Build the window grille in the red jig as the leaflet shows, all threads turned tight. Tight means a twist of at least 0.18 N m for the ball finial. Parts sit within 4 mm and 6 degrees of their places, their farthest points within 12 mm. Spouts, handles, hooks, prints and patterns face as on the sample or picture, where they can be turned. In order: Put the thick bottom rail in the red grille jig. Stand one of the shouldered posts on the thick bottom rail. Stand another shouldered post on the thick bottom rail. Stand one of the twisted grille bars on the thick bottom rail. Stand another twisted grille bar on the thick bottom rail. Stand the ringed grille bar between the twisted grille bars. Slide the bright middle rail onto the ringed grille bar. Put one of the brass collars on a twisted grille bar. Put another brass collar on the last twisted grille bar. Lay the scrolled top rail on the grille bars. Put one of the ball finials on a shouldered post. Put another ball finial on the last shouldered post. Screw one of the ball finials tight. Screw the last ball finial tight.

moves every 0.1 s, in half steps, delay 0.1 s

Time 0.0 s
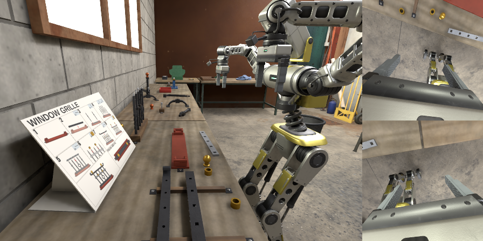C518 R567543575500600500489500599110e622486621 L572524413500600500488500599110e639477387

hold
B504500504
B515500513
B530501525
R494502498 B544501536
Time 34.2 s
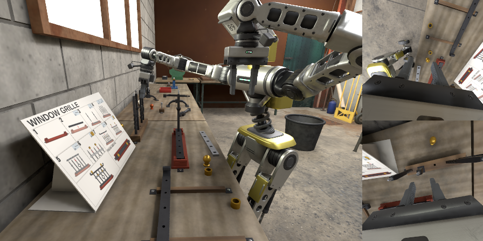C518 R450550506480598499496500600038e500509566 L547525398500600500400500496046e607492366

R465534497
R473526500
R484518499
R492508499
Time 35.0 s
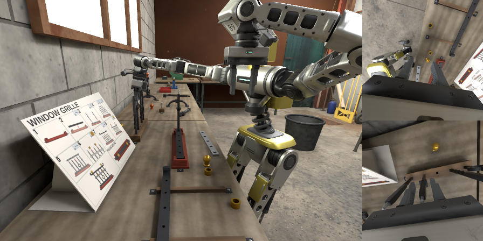C518 R442558506480598499496500600037e498512562 L547525398500600500400500496046e607492366

hold
hold
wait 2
R500488500
R500472500
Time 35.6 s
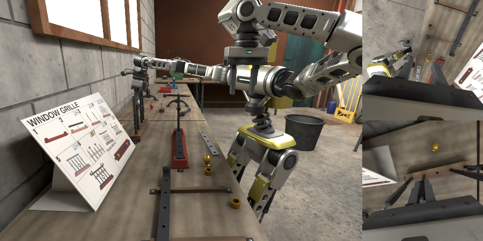C518 R442558506480598500497500600012e498512562 L547525398500600500400500496046e607492366

R501452498
R503438497e503468490
R510430489
R519426479
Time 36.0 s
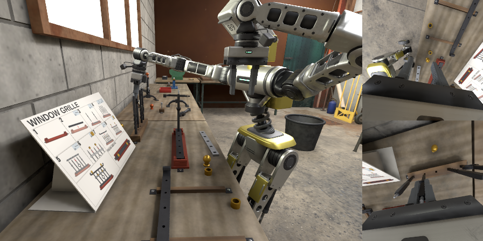C518 R442548505480598499497500600012e498508560 L546525398500600500400500496046e607493366

R534432460
R546442441
R557458428
R563472422
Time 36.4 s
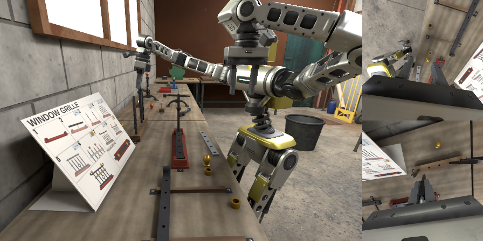C518 R451534494480598500497500600012e498500553 L547525398500600500400500496046e607493366

R567486416 L500500500
R569496417
R569504417
R567510416e501486444
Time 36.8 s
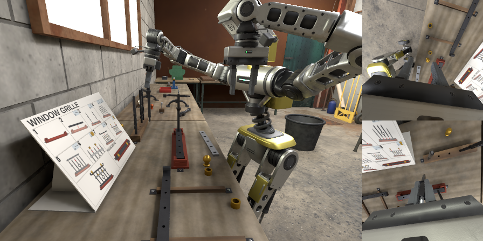C518 R466533476480598500497500600012e498497543 L546525398500600500400500496046e607493366

R567514416
R566518418
R566522418
R566526420
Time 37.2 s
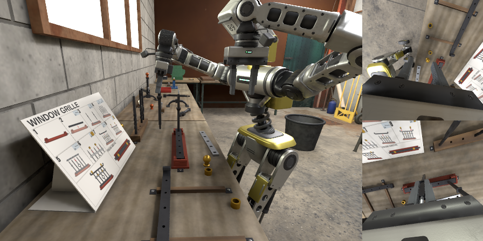C518 R480537458480598500497500600012e498496529 L546525398500600500400500496046e607493366

R566528420
R563530422
R559532429
R552530437
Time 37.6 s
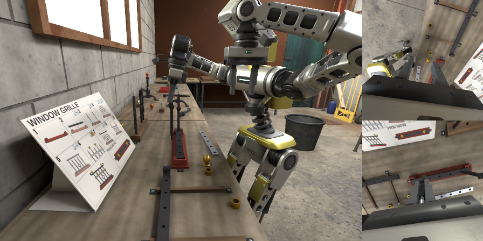C518 R492543443480598500497500600012e500497517 L546525398500600500400500496046e607493366

R538522453
R524512472
R510504489
R503500497
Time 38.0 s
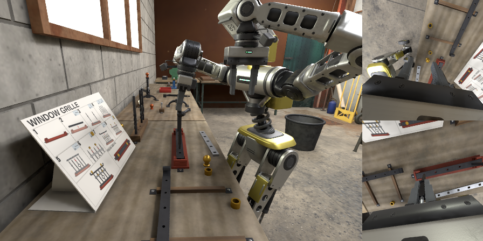C518 R499547435480598500497500600012e503499507 L546525398500600500400500496046e607493366

hold
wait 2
R500506500500496500500
R500516500500492500500
R500522500
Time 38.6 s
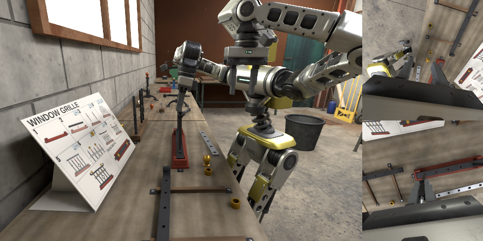C518 R499548434480598499495500600012e503499507 L546525398500600500400500496046e607493366

R500522500500496500500
R500520500
R500518500
R500514500
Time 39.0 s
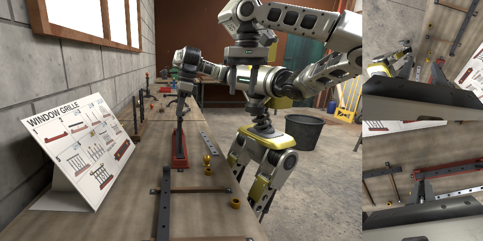C518 R499553435480598499492500600012e502502507 L547525398500600500400500496046e607493366

hold
hold
hold
R498512499
R498522499
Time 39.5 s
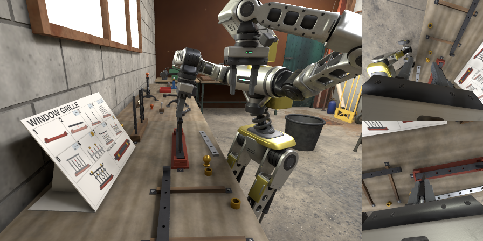C518 R499554435480598499492500600012e502503507 L547525398500600500400500496046e607493366

R500526500
R500524500
R500510500
R498504499500500500526
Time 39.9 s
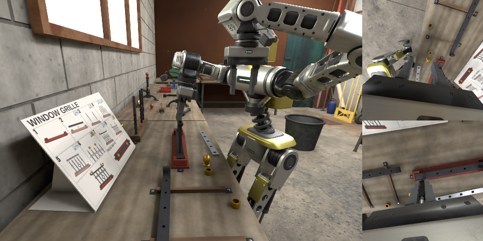C518 R499557435480598499492500600012e502504507 L547525398500600500400500496046e607493366

R498502499
hold
hold
hold
hold
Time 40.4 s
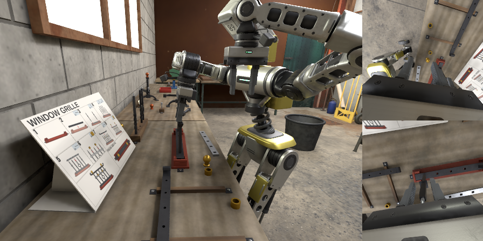C518 R499557435480598499492500600038e502504507 L547525398500600500400500496046e607493366

R498486499
R496472501
R478452503
R460440508
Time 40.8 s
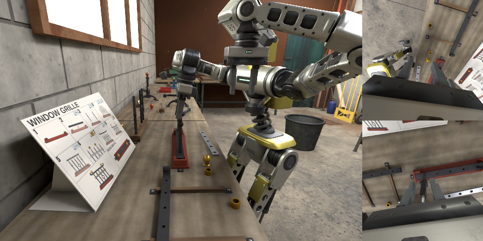C518 R497551435480598499492500600038e502502507 L547525398500600500400500496046e607493366

R442440523500502500500
R433446539
R430464560500502500500
R432482575
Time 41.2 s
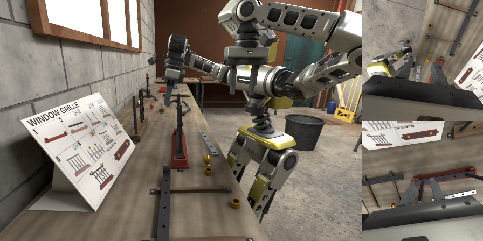C518 R486541441480598499493500600038e502498511 L547525398500600500400500496046e607493366

R434500588502502501500
R438510594e483502585
R444518595500502500500e486508588
R447522594
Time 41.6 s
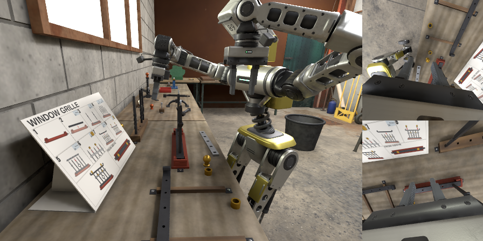C518 R472541459480598499494500600038e498498527 L546525398500600500400500496046e607493366

R449526595500502500500
R447522594
R448516588502502501500
R451512579
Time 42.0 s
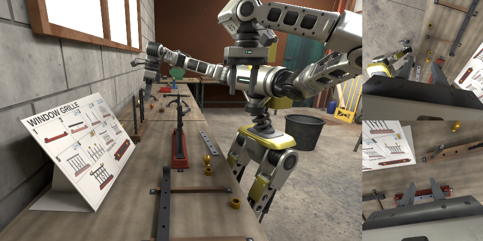C518 R461546480480598499495500600038e496503545 L546525398500600500400500496046e607493366

R463506557
R474502534500502500500
R487498515
hold
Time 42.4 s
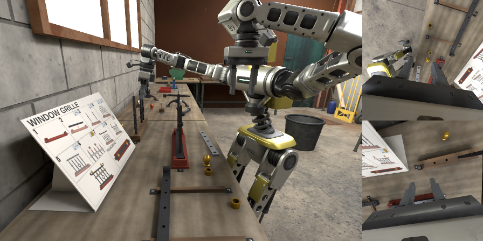C518 R453547491480598500496500600038e497505554 L547525398500600500400500496046e607493366

hold
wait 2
R494508498
R485516500
R475526500
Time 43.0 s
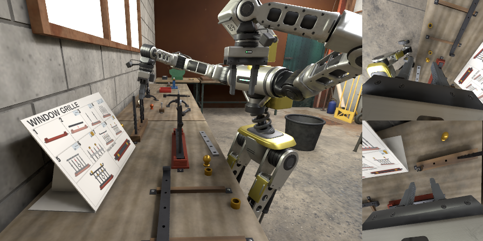C518 R453547491480598500497500600038e497505554 L547525398500600500400500496046e607493366

R465534499
R460538500
R465536499
R475526500
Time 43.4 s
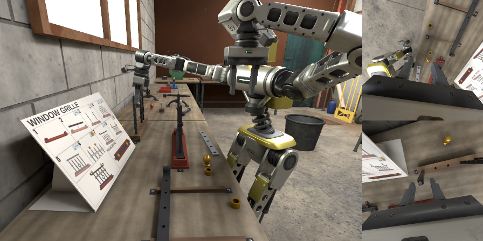C518 R446554491480598500497499600038e496508551 L546525398500600500400500496046e607493366

R484516499
R492508499
hold
hold
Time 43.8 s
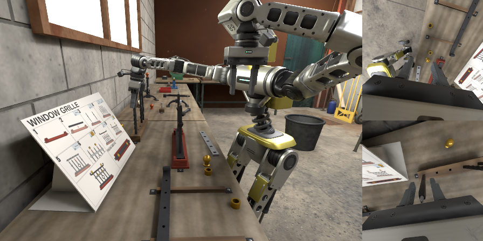C518 R442558490480598500496500600038e495510549 L546525398500600500400500496046e607493366

R500500500500500500462
hold
hold
hold
